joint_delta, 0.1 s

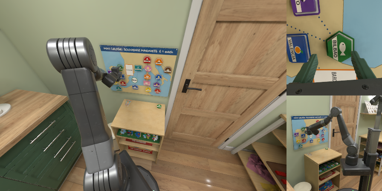R joints 25 36 81 49 -30 -133, 639 -408 370, 68 -72 -11, 8 -7 99, 61. Torso joints 451. Base. Head -40 40. Camera -103 -55 742, 59 -49 -64, -64 -77 0

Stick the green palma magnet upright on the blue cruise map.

R546482548461590528531 B500500500
